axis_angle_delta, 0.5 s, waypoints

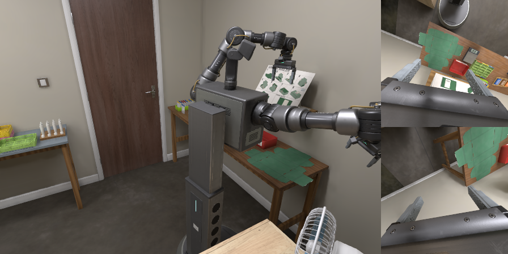R 377 -545 358, 31 25 -92, 25 91 33, 110. L 455 -50 619, 0 0 -100, 0 100 0, 110. Base. Camera -824 -777 928, 56 72 -41, 78 -62 -1

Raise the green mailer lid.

right position: 8.2 6.5 -13.7; rotation: 0.68 -0.50 -0.53 9.8
left position: 0.0 0.1 0.0
base: 0.0 0.0 0.0
